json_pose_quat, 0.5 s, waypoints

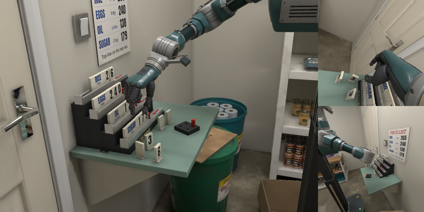R 466 120 959, 10 24 -97, 41 87 26, 20, tips 15 22 124, 15 72 125, 6 43 74, -10 40 66, -21 39 59. Base. Camera 128 951 1331, 29 -88 -37, -95 -30 -4
{"arm": {"position": [0.466, 0.120, 0.959], "rotation": [0.025, 0.218, 0.967, 0.128], "gripper": 0.020, "thumb": [0.015, 0.022, 0.124], "index": [0.015, 0.072, 0.125], "middle": [0.006, 0.043, 0.074], "ring": [-0.010, 0.040, 0.066], "little": [-0.021, 0.039, 0.059]}, "base": [0.000, 0.000, 0.000]}

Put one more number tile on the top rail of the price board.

{"arm": {"position": [0.460, 0.135, 0.882], "rotation": [0.023, 0.173, 0.975, 0.136]}}
